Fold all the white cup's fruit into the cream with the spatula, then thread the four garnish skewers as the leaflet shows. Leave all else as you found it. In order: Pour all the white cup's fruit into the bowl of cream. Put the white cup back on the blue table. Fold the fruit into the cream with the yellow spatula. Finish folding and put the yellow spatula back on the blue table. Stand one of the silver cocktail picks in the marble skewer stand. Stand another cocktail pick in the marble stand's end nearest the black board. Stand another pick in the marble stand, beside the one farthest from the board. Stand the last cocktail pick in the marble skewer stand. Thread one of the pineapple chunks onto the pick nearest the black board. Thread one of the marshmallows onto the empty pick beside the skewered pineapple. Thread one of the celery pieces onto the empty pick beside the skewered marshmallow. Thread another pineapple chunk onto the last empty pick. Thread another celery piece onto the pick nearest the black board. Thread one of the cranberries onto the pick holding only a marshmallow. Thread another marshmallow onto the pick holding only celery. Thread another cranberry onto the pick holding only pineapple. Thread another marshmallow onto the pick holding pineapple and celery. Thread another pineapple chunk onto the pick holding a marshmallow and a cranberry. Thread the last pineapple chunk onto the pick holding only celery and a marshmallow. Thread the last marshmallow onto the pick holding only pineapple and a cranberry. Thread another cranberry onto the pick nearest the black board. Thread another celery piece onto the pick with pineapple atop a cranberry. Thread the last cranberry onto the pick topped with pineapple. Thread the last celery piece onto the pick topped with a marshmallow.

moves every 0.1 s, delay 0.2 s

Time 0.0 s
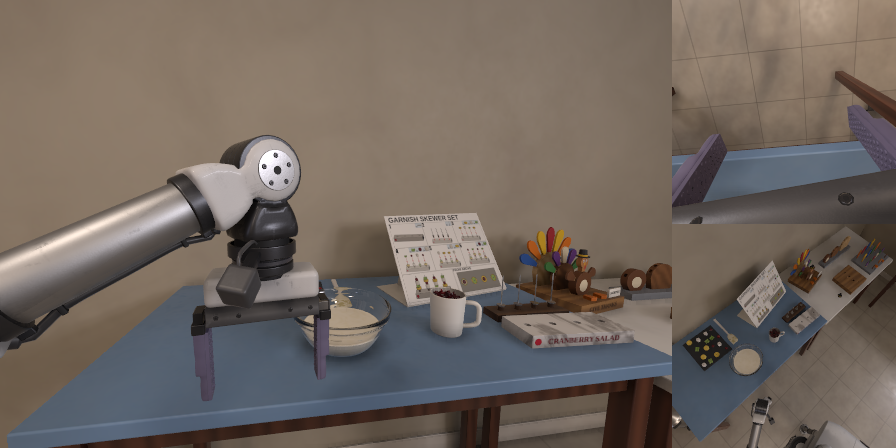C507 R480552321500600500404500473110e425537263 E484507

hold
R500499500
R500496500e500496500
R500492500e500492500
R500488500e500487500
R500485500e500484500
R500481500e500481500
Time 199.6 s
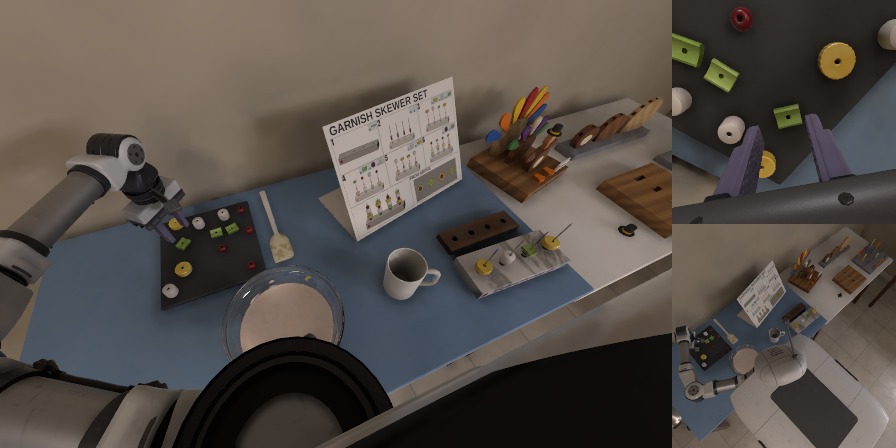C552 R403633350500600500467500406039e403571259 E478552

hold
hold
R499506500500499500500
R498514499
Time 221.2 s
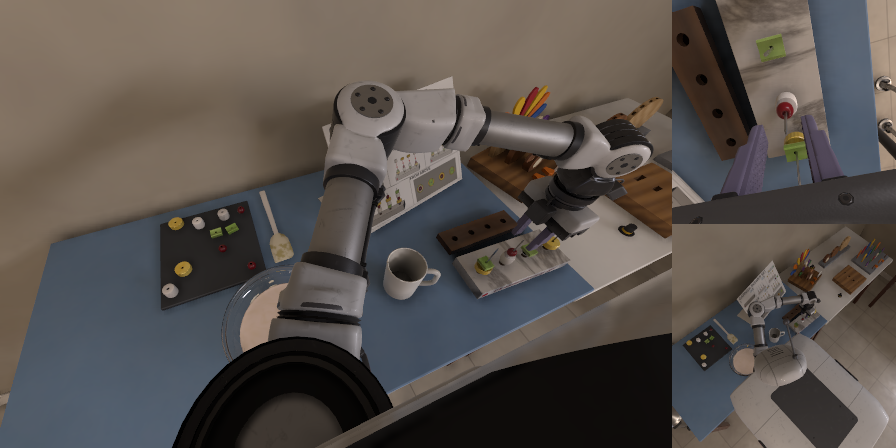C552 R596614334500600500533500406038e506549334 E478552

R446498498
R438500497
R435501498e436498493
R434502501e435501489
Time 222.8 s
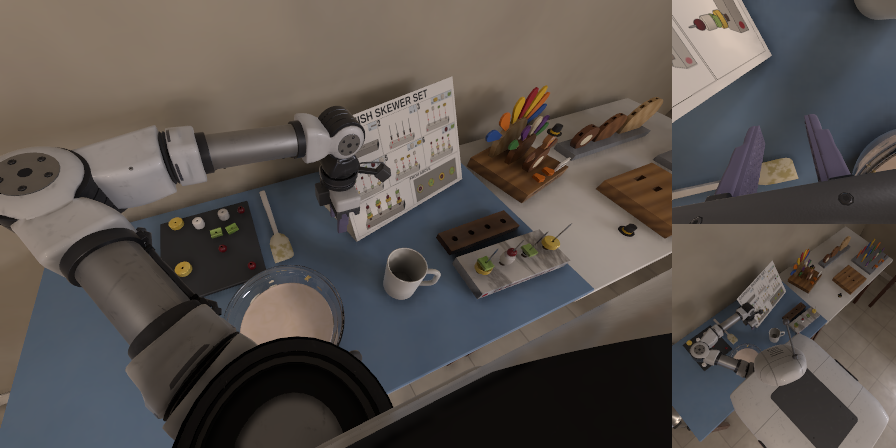C552 R494622350500600500534500406038e420554298 E478552

R438510519
R438510519
R438510519
R438510520
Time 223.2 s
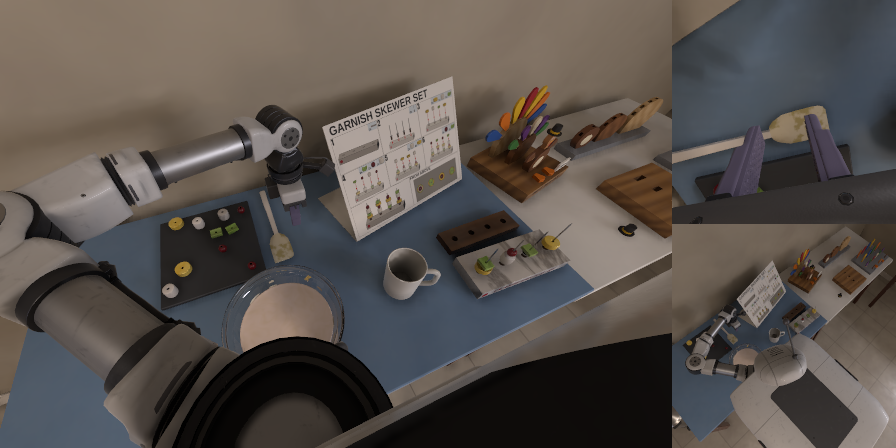C552 R468627358500600500534500406038e413558287 E478552

R438510520
R439510519
R443509518
R450508516
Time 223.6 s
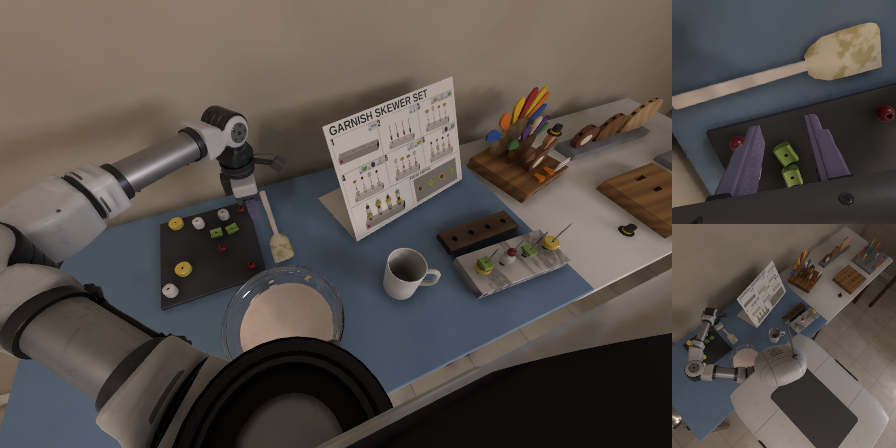C552 R441631366500600500534500406038e410562282 E478552

R462506513
R475504509
R487501505
R495500502
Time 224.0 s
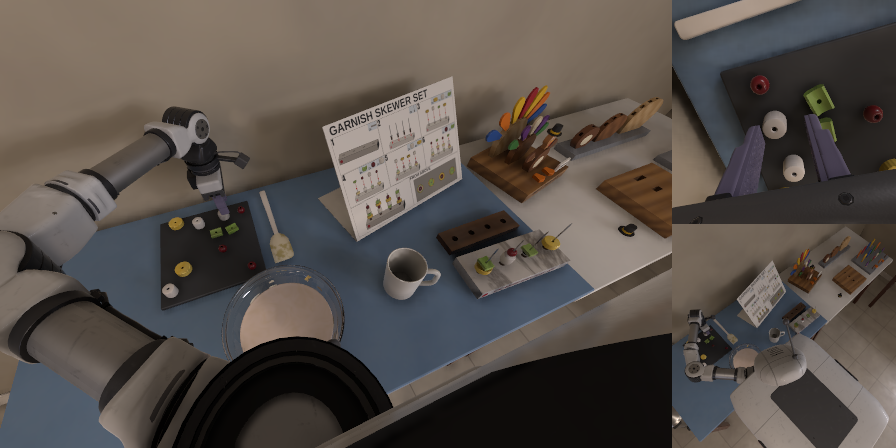C552 R424634372500600500534500406038e410565283 E478552

R500500501500500500500
hold
hold
hold
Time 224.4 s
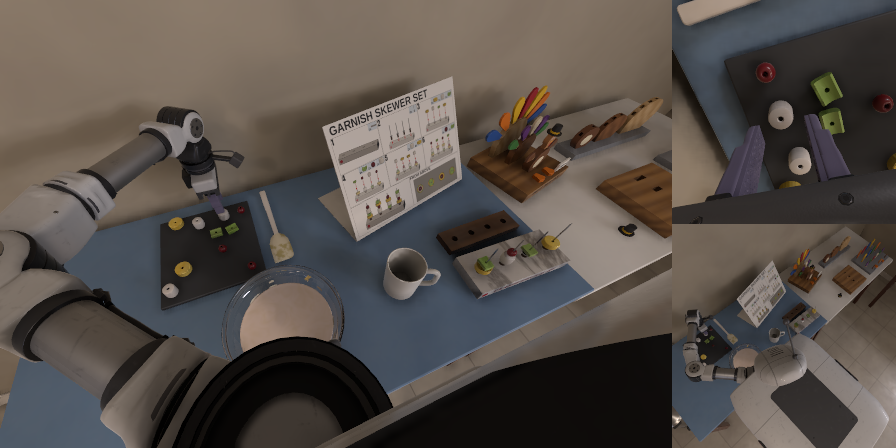C552 R423634372500600500534500406038e410565283 E478552

R499505501
R498512502
R499519502
R499523501
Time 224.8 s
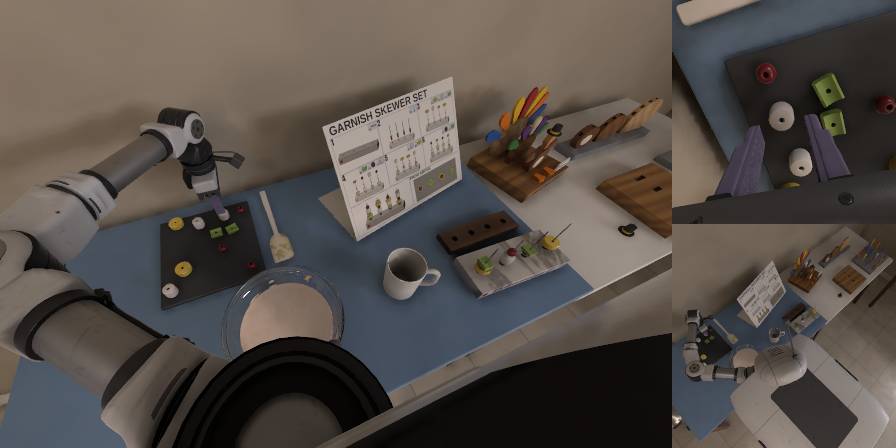C552 R423636373500600500534500406038e410567284 E478552

R499520501
R500515501
R501509500
hold
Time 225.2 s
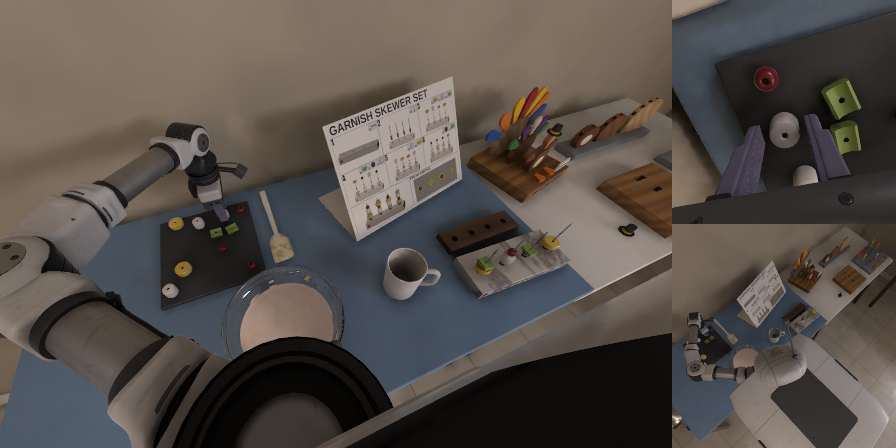C552 R422644373500600500534500406038e410571285 E478552

hold
R499499500500500500480
hold
hold
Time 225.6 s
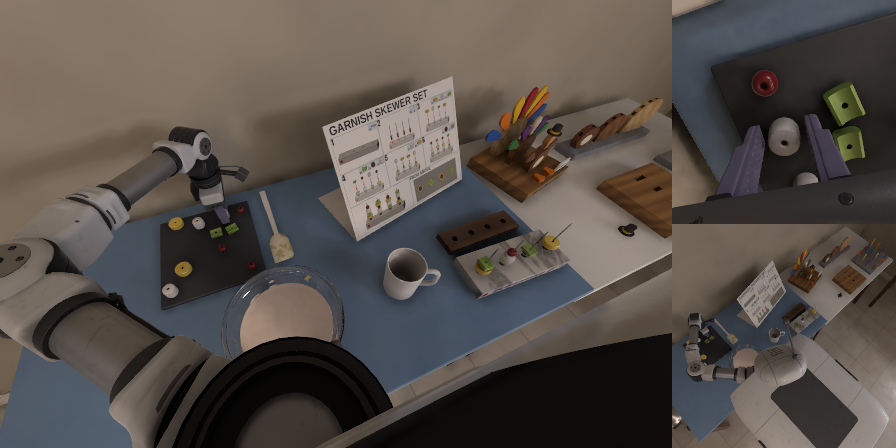C552 R423645373500600500534500406038e410571285 E478552

hold
hold
hold
hold
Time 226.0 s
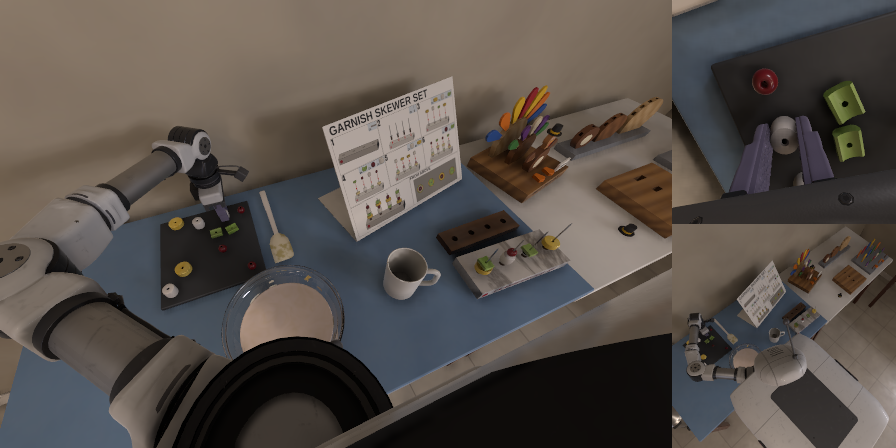C552 R422645373500600500534500406021e410571285 E478552

hold
hold
hold
R500494500e499502497
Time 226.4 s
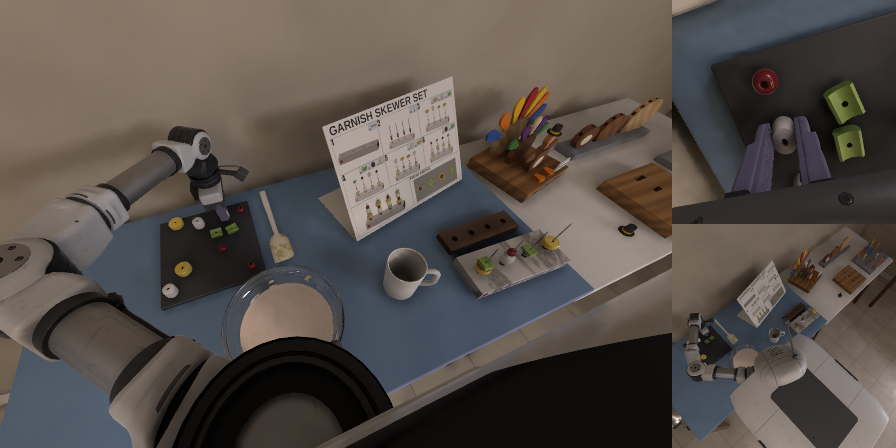C552 R422645373500600500534500406020e410571285 E478552

R501486500e499498497
R503475498e499489496
R508467496e500481497
R520470490
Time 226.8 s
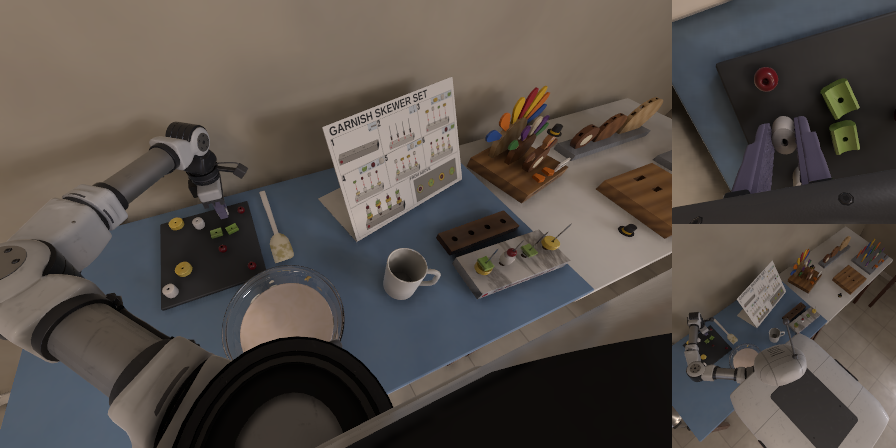C552 R423639373500600500534500406020e410570284 E478552

R533478483
R545485477
R553488473
R557488471
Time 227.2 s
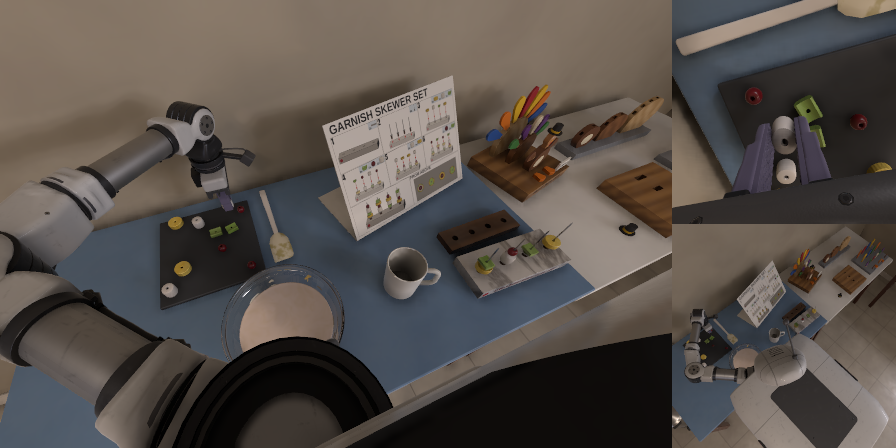C552 R436628366500600500534500406020e409562280 E478552

R558488470
R558488471
R558489471
R559489471
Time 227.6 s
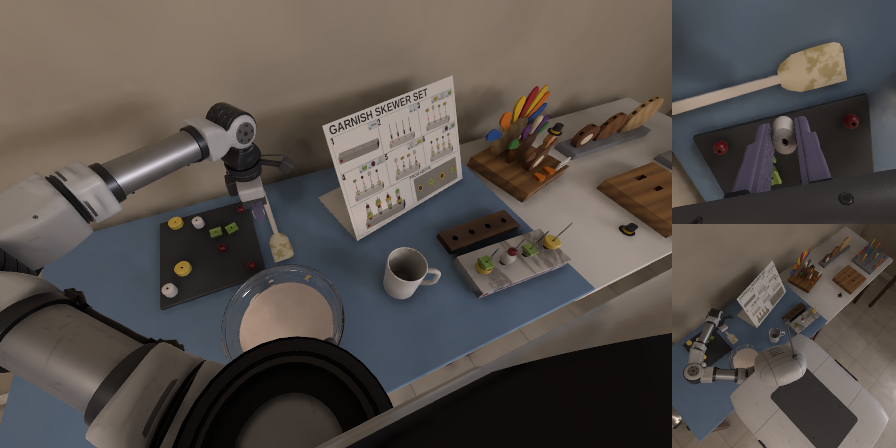C552 R460623354499600500534500406020e410556279 E478552

R559489471
R558488471
R558488471500500499500
R559488471
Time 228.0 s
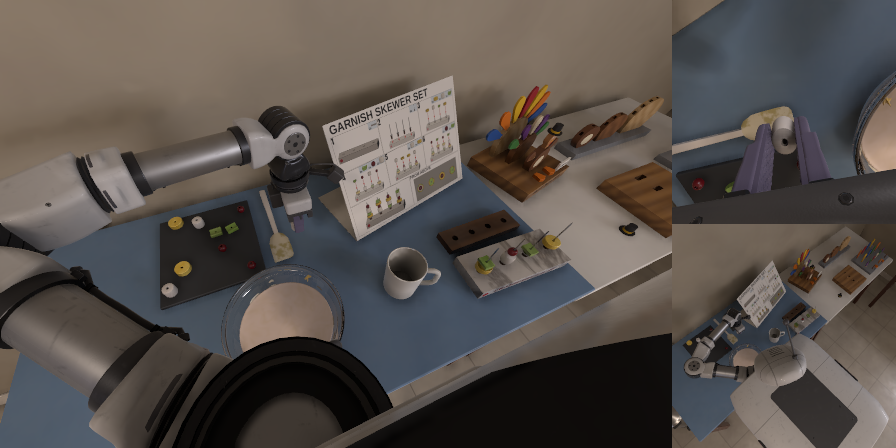C552 R484618341499600500534500406020e414550286 E478552

R559488471
R560489472
R561490475e536499546
R562492479e543507551
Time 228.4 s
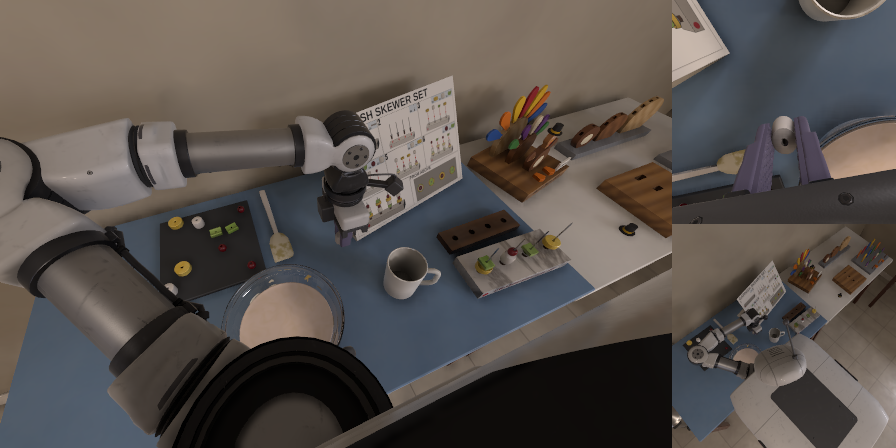C552 R509613329500600500534500406020e424544299 E478552

R564494483e552502549
R565496488
R565498493e564494537
R566499498e565512537
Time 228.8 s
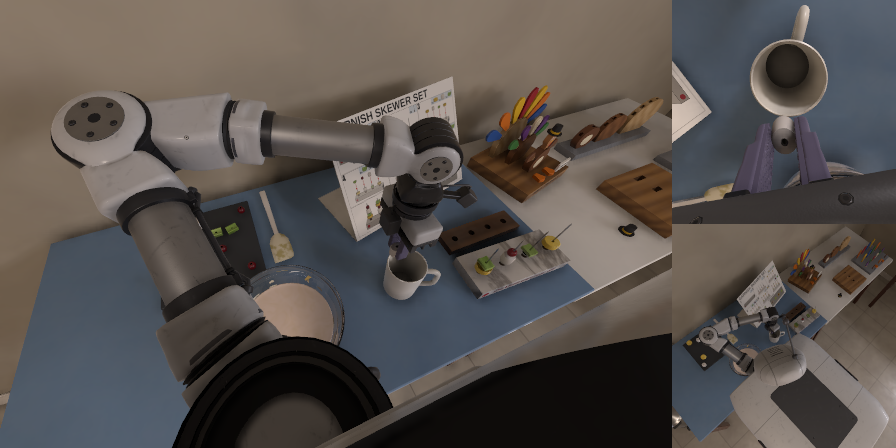C552 R539611321500600500534500406020e446544320 E478552

R566500502e566515531
R565501507e565509522
R564500512501500500500
R563501517
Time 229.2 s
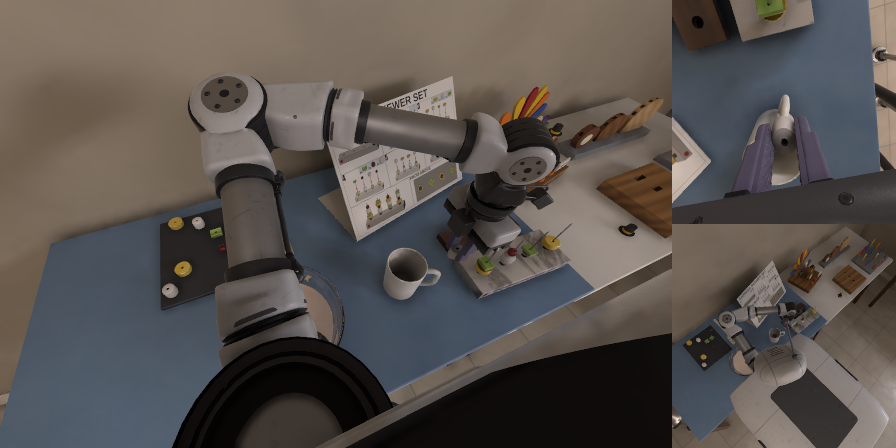C552 R567611323499600499534499406020e474548333 E478552

R562501521501500499500
R562501523
R560501523
R553501521
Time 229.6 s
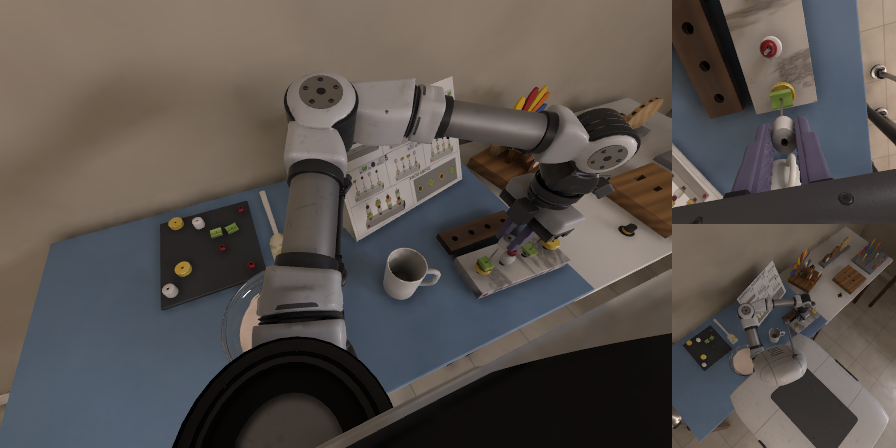C552 R591611330499600499534500406020e500550335 E478552

R544500518
R531500513
R519500509
R508500506
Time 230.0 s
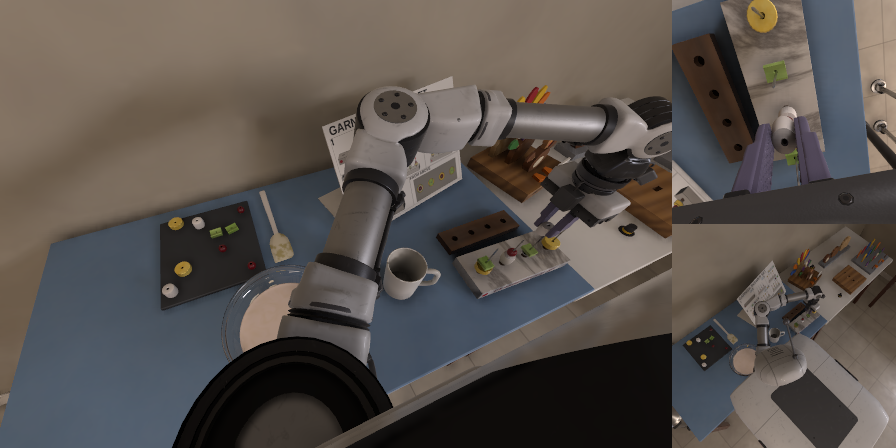C552 R610612336499600499534500406020e519553332 E478552

hold
hold
hold
R503500502
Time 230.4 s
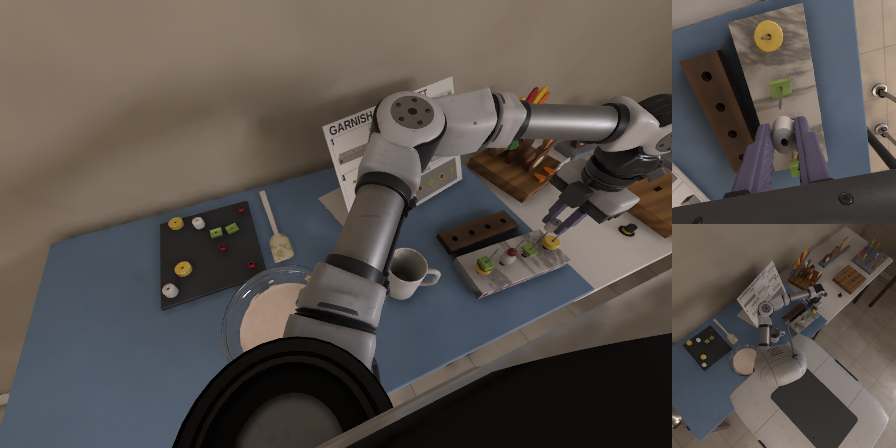C552 R612612338500600500534500406020e521553332 E478552

R507501504
R507502503
R505503502
R503504501
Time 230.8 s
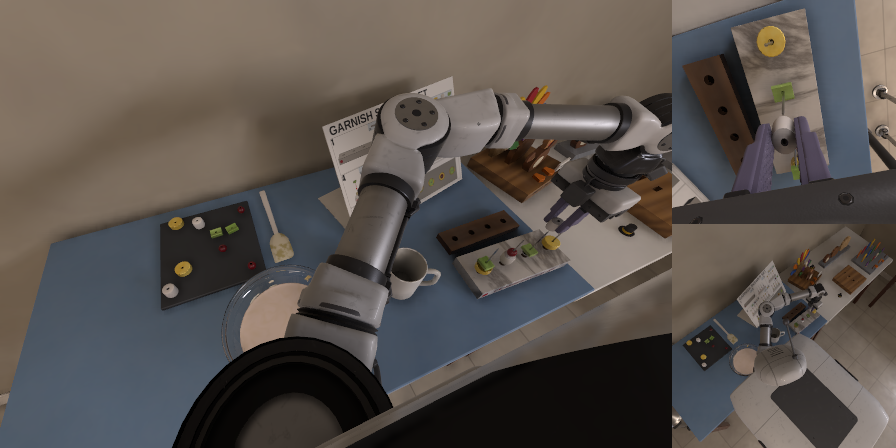C552 R614612339500600500534500406020e523554331 E478552

R501506501
R500508500
R500511500
R500514500
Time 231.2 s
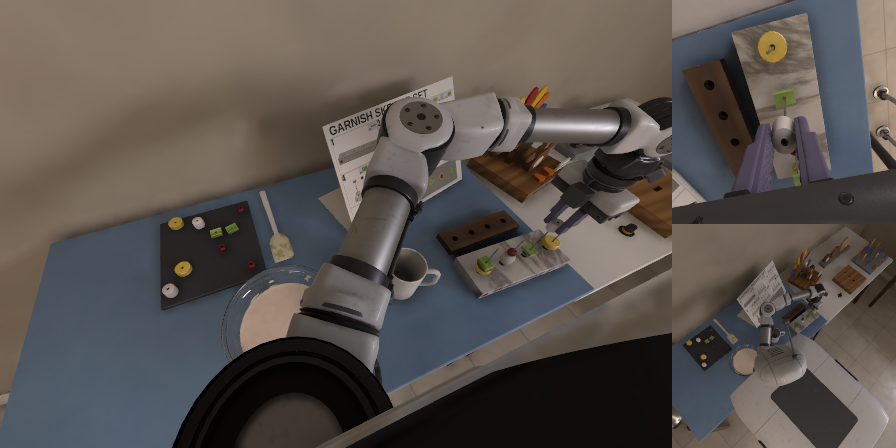C552 R615615339500600500534500406020e524555331 E478552

R500518500
R500523500
R500526500
R500525500
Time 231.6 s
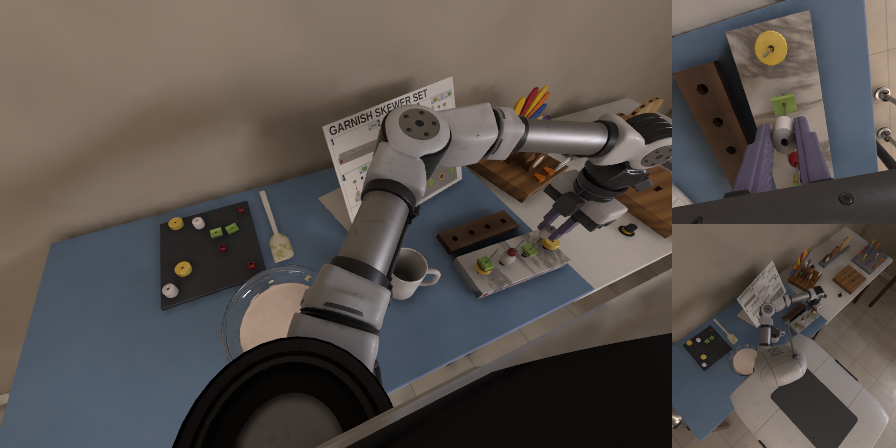C552 R615622339500600500534500406020e524559332 E478552

R500521501
R500516500
R500510500
hold
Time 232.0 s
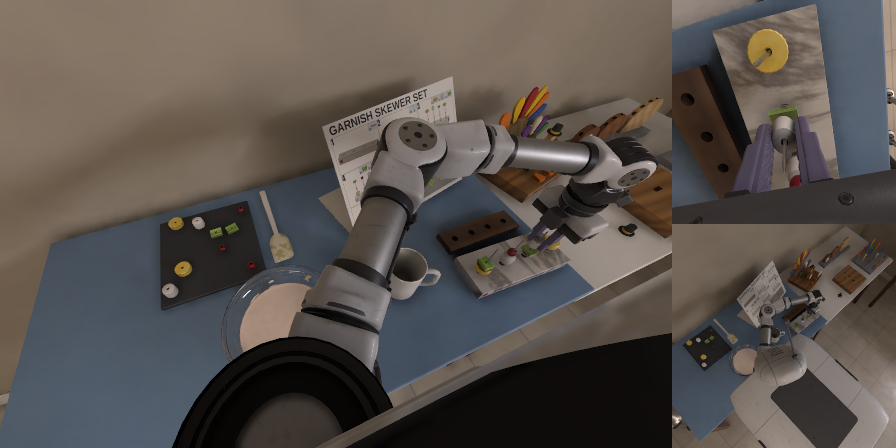C552 R615631339500600500534500406020e525563332 E478552

R500501500
hold
hold
R500500500500500500519
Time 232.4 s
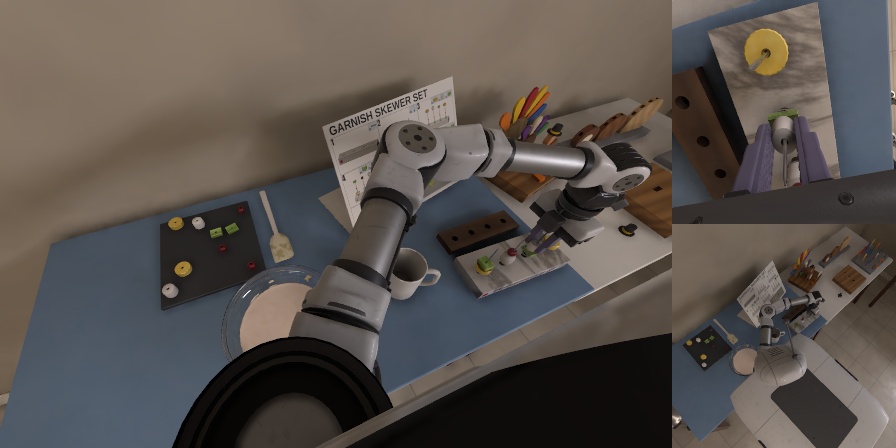C552 R615632339500600500534500406020e525564333 E478552

hold
hold
hold
hold
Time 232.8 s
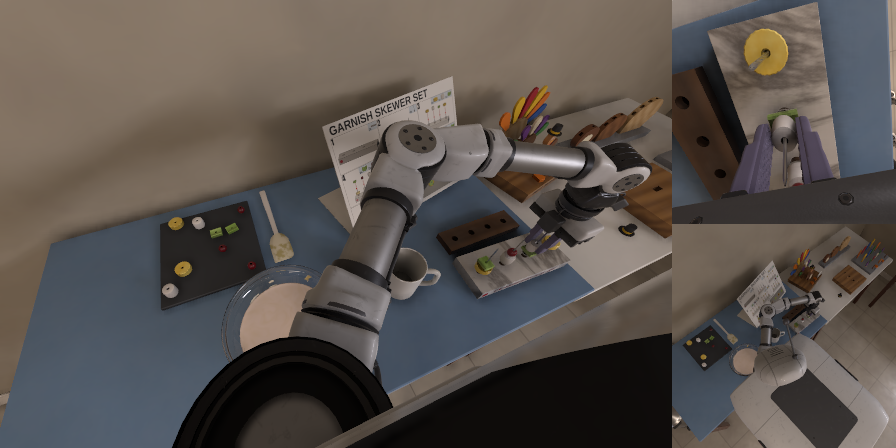C552 R615632339500600500534500406039e525564333 E478552

hold
R500496500
R500490500
R500479500
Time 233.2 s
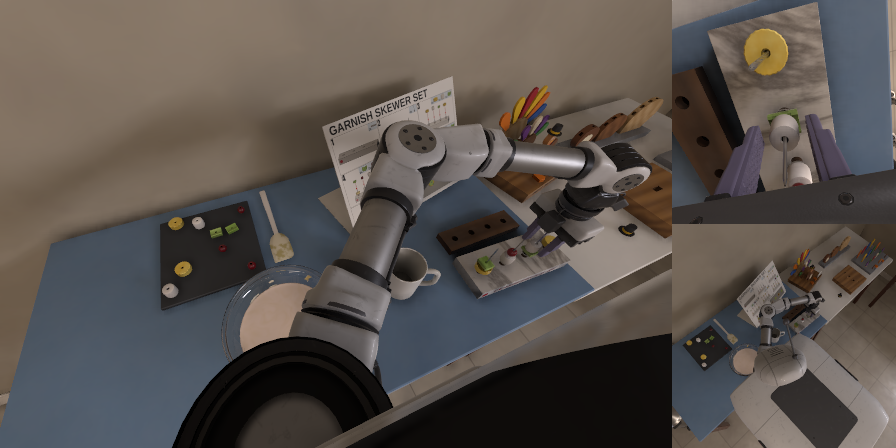C552 R615631339500600500534500406039e525564332 E478552

R500466500
R496461500500501500492
R490465501
R477477501500503500500
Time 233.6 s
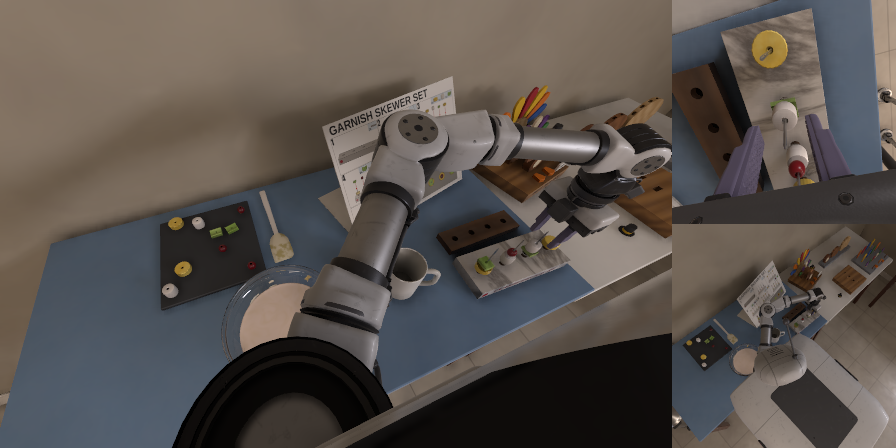C552 R614620339500600500533500406039e523558332 E478552

R462490503500505500500
R448499504500506500500
R439502505499507501500
R435503504499507501500
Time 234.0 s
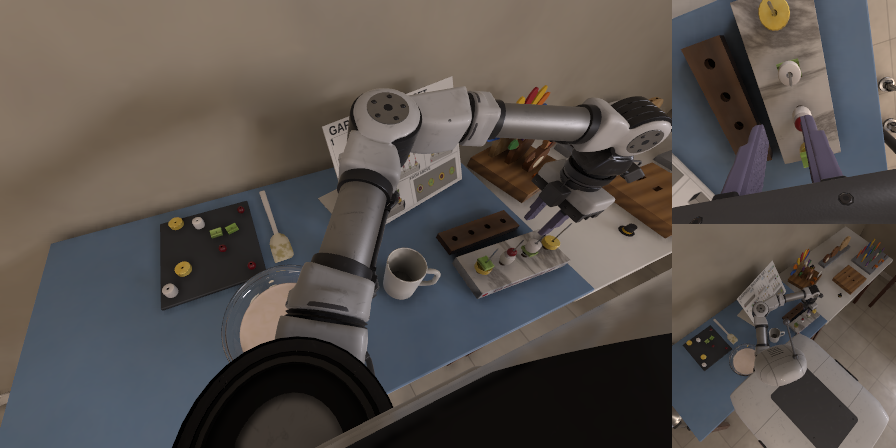C552 R596614341501600501526501403031e508553335 E478552

R434504504499508500500
R434504504499508500500
R433504505499508501500
R433504505500508501500e437505487
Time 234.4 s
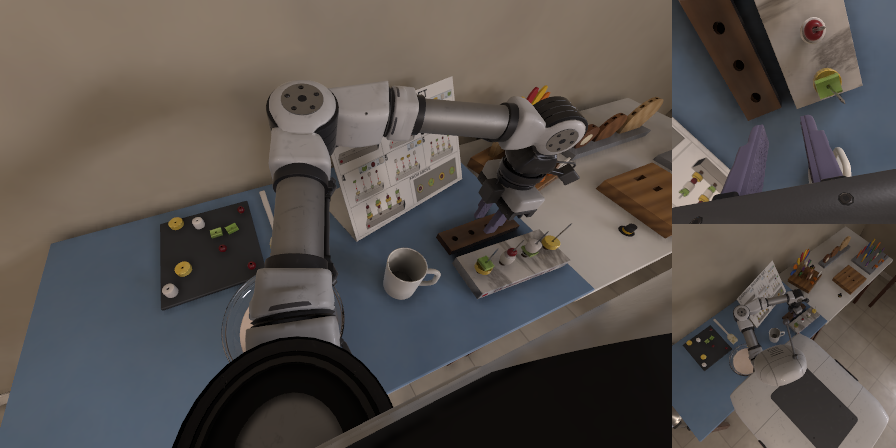C552 R568615342501600501515500401031e481552335 E478552

R433504504500508501500
R433504504499508501500
R433504505499508500500
R434504505499507500500
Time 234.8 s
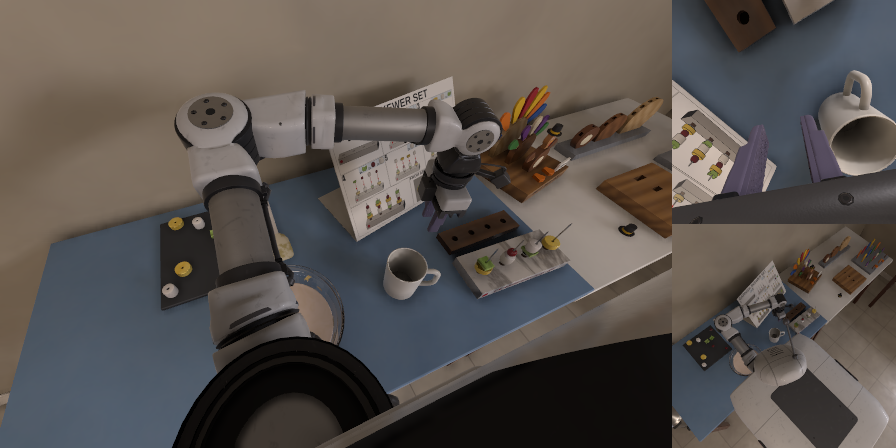C552 R543616344500600501505501400031e454554327 E478552

R434504504499507501500
R434505502500508501500
R434507500500508501500
R434509497500508500500
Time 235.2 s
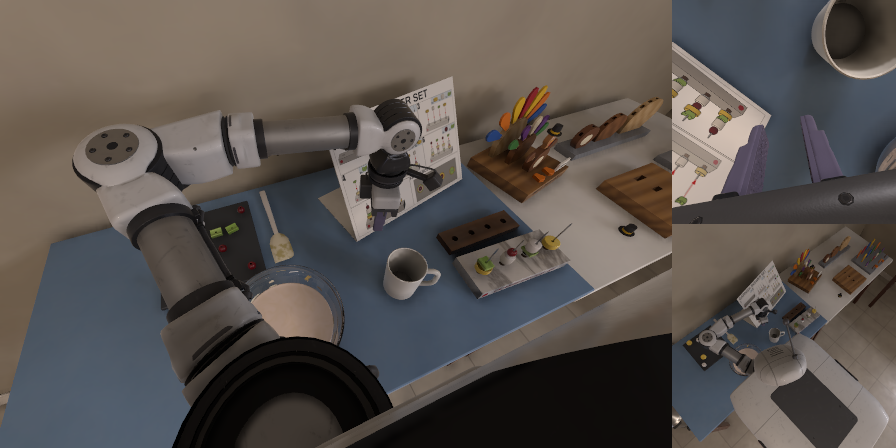C552 R515618346501600501493501400031e431556312 E478552

R435511495499508500500
R436513492499508501500e465515449
R436515490500508501500
R437516488500508501500
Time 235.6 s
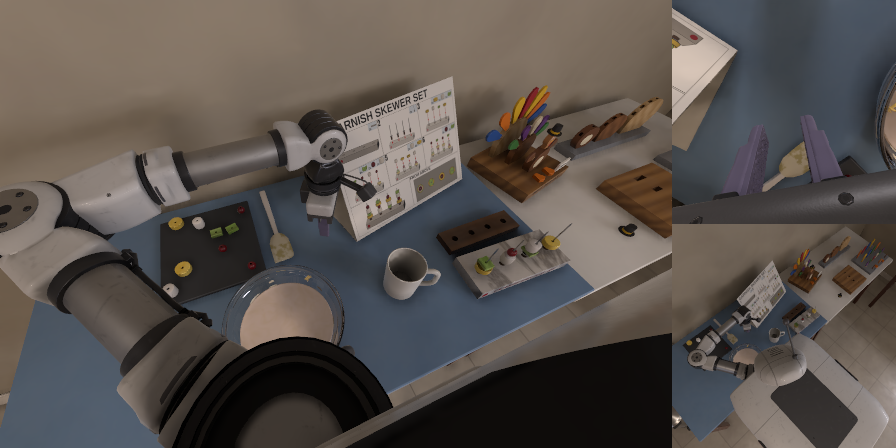C552 R487623344501600500481501402031e414562290 E478552

R438518485500508500500
R443518484499507500500
R451517485499506501500
R463513489500505501500
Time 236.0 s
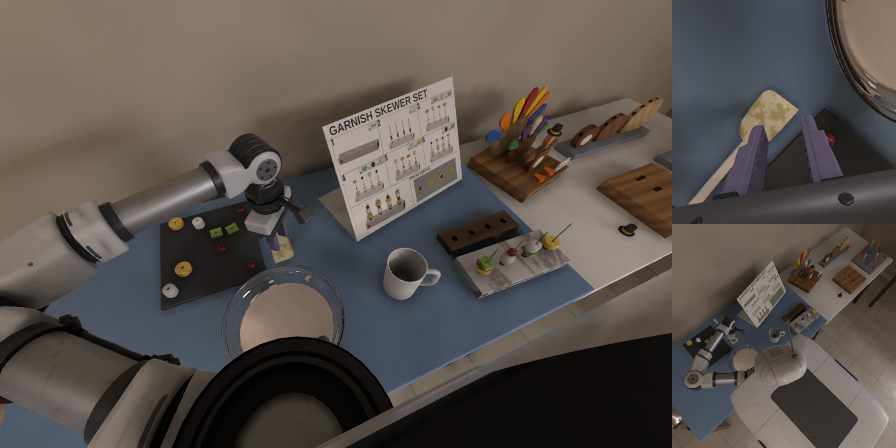C552 R459631337501600500469500405031e405567266 E478552

R476509492500503500500
R487505495500502500500
R495502498
hold
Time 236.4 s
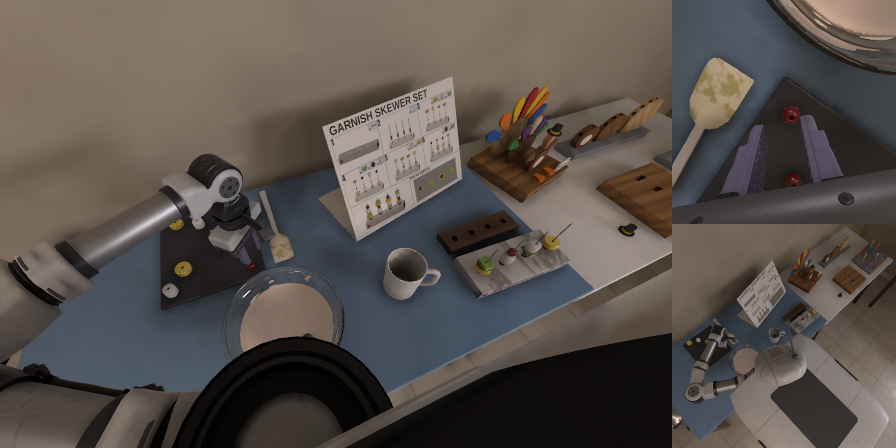C552 R450634334501600500465501406031e403569256 E478552

hold
R499506500500499501500
R499513499
R499519498
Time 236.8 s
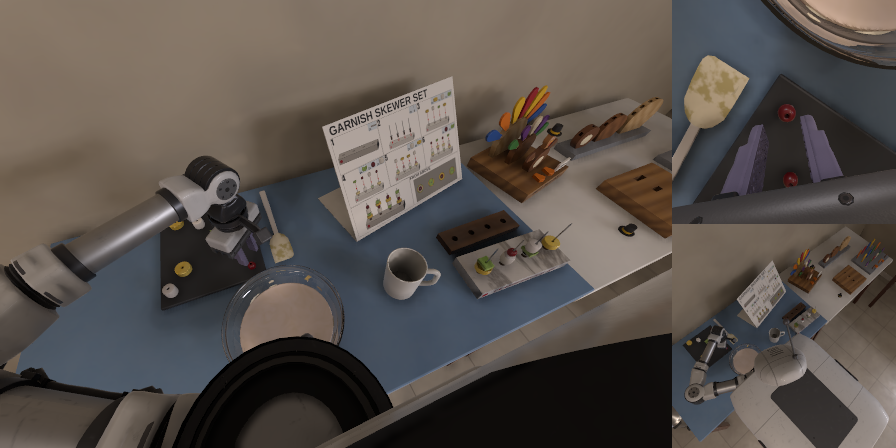C552 R449636334500600500466500406031e403569256 E478552

R499523499
R499521499
R500516500499500500500
R500509500
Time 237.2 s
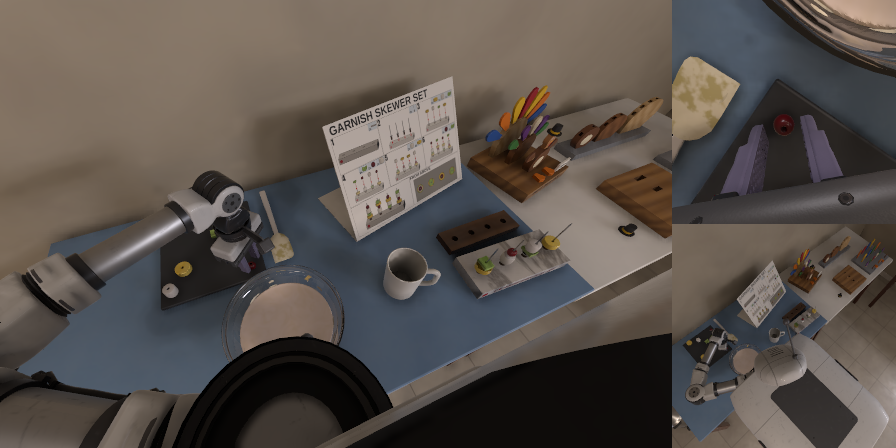C552 R449644333500600500466500406031e403573256 E478552

hold
hold
R500499500500500500497
hold
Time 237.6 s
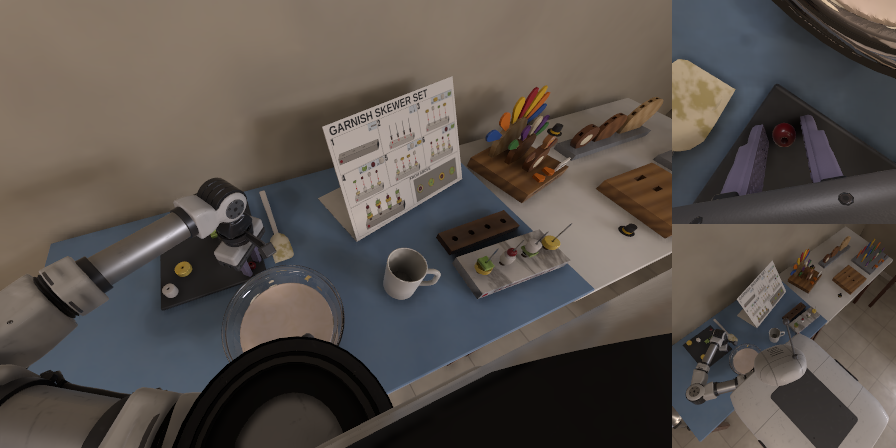C552 R449646333500600499466499406031e403574257 E478552

R500500500
hold
R500500500500500500497
hold
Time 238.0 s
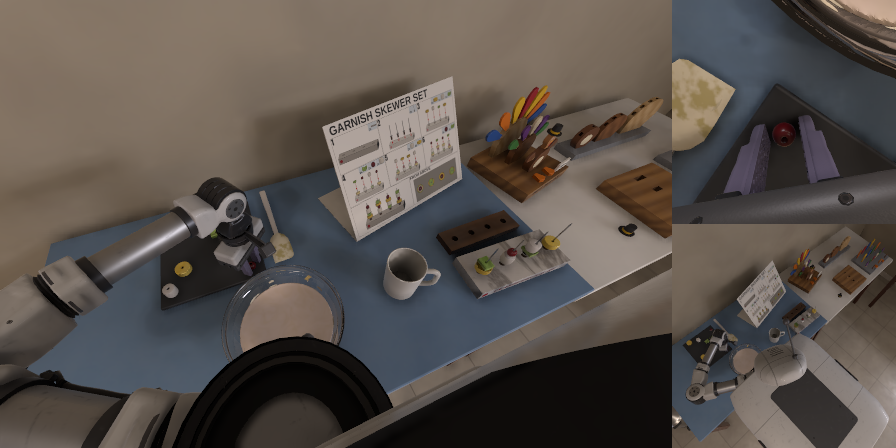C552 R449646333500600499466499406028e403574257 E478552

R500500500500500500497
hold
R500500500500500500497
hold
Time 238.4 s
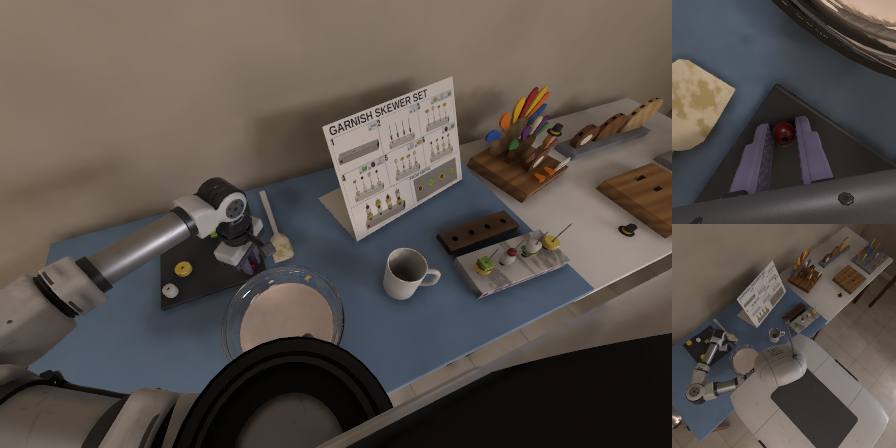C552 R449646333500600499466499406022e403574257 E478552

R500500500500500500497
hold
hold
hold
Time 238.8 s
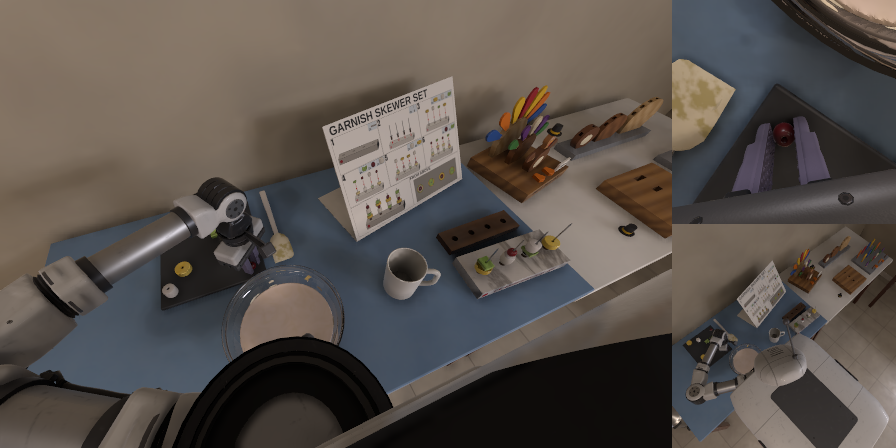C552 R449646333500600499466499406019e403574257 E478552

R500494500
R501486500
R502474500
R506466501501499500500e501487501
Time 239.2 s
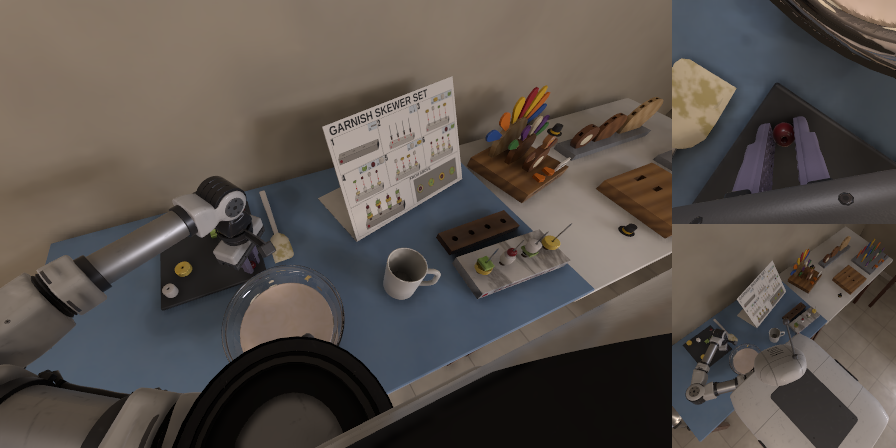C552 R449643333500600499466499406019e403573257 E478552

R519466502500497500500
R533471503500494500500
R547476505500492500500
R556479506500490500500
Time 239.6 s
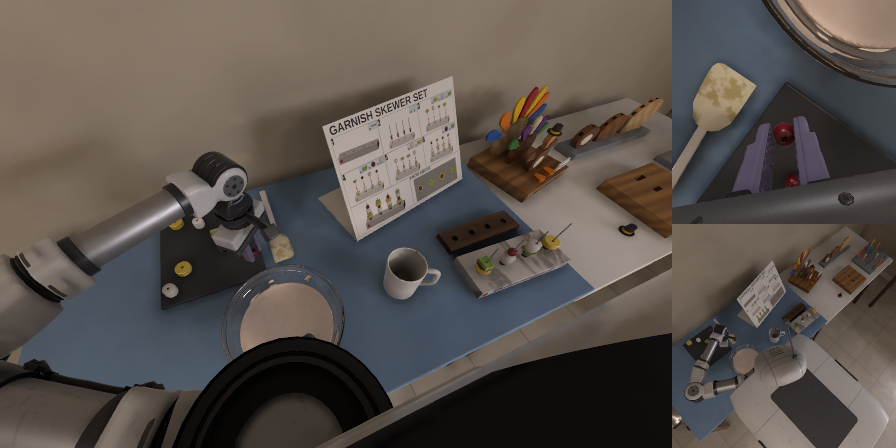C552 R457629334500600500470500405019e404567261 E478552

R561480506500489500500
R561480505500489500500
R561482503500490500500
R562483501501490500500
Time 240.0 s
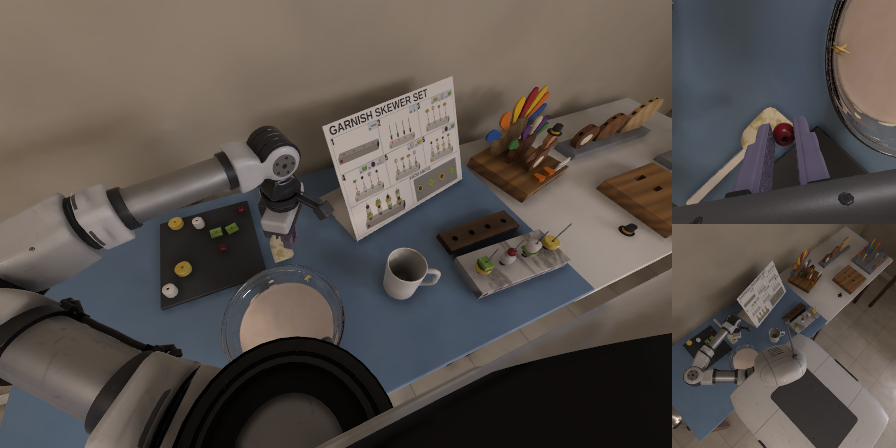C552 R482621336499600500485500401019e410559281 E478552

R563486499501489499500
R563488495500489499500
R562491491500489499500
R562493489501489499500
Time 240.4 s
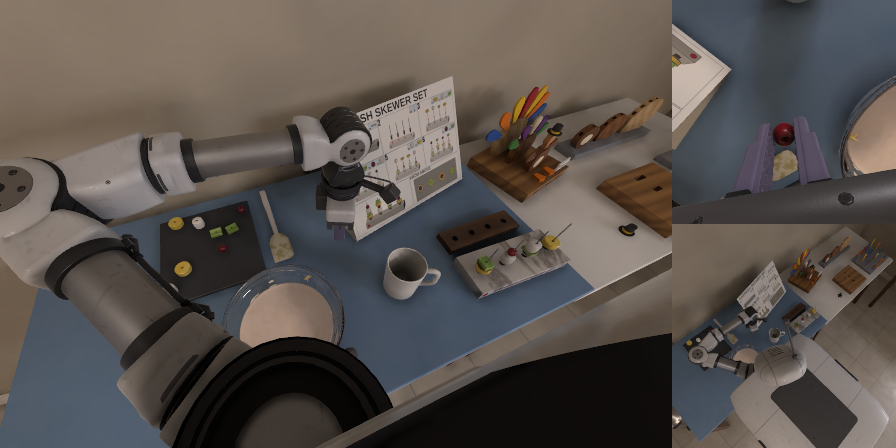C552 R508614336499600500500500400019e424552303 E478552

R562495485501489500500
R562497483500489500500
R562499483500490499500
R562500485500490499500
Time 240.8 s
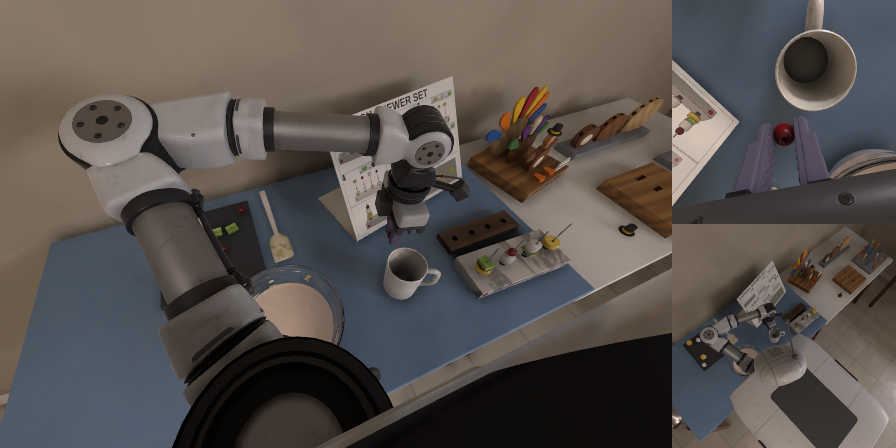C552 R535612330499600500517501401019e445545320 E478552

R563501490500492499500
R564501494501493499500
R564501500501494499500
R564500506500496500500
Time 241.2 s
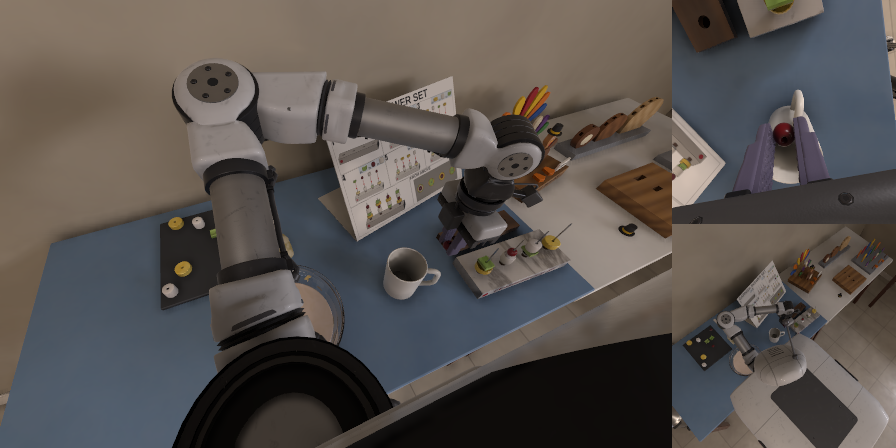C552 R561612325499600500529500404019e472542331 E478552

R563500512500498500500
R562501516501498499500
R560501520
R560501522
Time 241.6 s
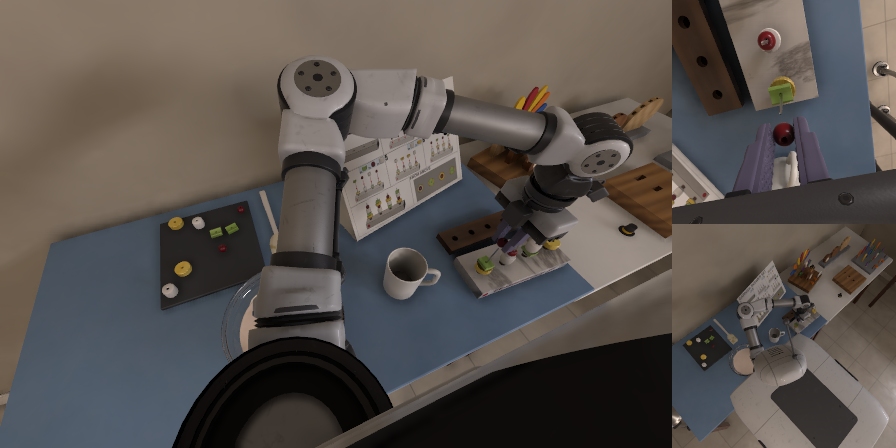C552 R592613330499600500534501406019e499545334 E478552

R560501524
R558502523
R551501521
R542501517
